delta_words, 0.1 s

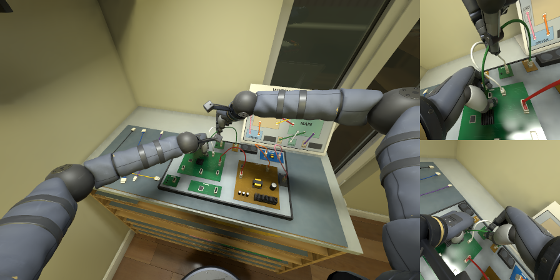R 35 440 483, -17 99 -3, -18 0 98, 0, tips 15 42 125, 17 51 125, 7 44 65, -10 40 58, -21 40 53. L -14 557 476, 25 97 7, 1 7 -100, 16, tips 15 -26 124, 16 -69 125, 6 -44 74, -10 -40 66, -22 -40 58. Base. Camera 625, 0 71 70, 100 0 0

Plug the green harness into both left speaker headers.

R right 0t501514495i502488495m500500498r500501499l500501498 L left 1 up 6 away 1 close 1t500501500i500501500m500500500r500500500l501500501 B500500500
